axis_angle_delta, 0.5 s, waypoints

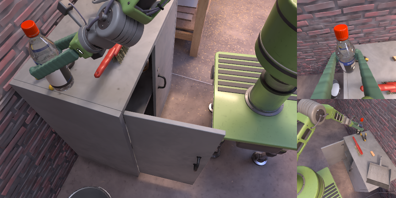R 372 -853 1063, -10 -81 -57, -99 12 0, 76. Camera 756 -458 1550, -52 -13 -85, -18 98 -4

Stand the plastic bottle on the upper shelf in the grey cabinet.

position: 0.4 2.6 6.2; rotation: -0.48 -0.31 -0.82 0.1; gripper: 6.8
